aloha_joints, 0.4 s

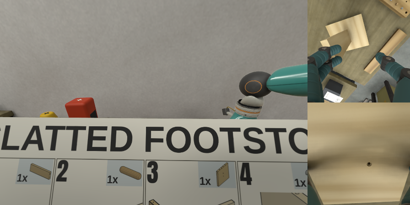R joints 64 56 -69 83 76 -74 119, 500 -282 767, 1 -1 -100, 20 -98 1, 126, tips 0 -93 133, 12 92 135, -12 92 135. L joints 138 121 -118 125 -78 92 -124, 305 436 1060, 7 0 -100, -89 -46 -6, 61, tips 0 40 145, 12 -39 147, -12 -39 147. Torso joints 478. Base. Head 0 22. Camera 201 0 1069, 93 0 -38, 0 -100 0
[2.411, 2.108, -2.059, 2.177, -1.360, 1.603, -2.170, 0.49, 0.000, 0.040, 0.145, 0.012, -0.039, 0.147, -0.012, -0.039, 0.147, 1.122, 0.975, -1.201, 1.448, 1.328, -1.284, 2.084, 1.00, 0.000, -0.093, 0.133, 0.012, 0.092, 0.135, -0.012, 0.092, 0.135, 0.478, 0.000, 0.000, 0.000, 0.002, 0.385]

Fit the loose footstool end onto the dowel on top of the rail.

[2.413, 2.108, -2.057, 2.177, -1.359, 1.604, -2.169, 0.49, 0.000, 0.039, 0.145, 0.012, -0.039, 0.147, -0.012, -0.039, 0.147, 1.107, 0.995, -1.205, 1.498, 1.315, -1.290, 2.116, 1.00, 0.000, -0.076, 0.142, 0.012, 0.079, 0.143, -0.012, 0.079, 0.142, 0.477, 0.000, 0.000, 0.000, 0.003, 0.385]
